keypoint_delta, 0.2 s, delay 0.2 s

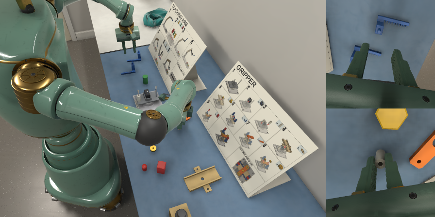R 75 814 587, -1 100 0, 21 1 98, 15. L -169 722 985, -1 100 1, -97 0 -23, 38. Base. Camera 847, 0 77 64, 100 0 0

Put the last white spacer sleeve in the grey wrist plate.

R499484500503499508500499493 B500500500
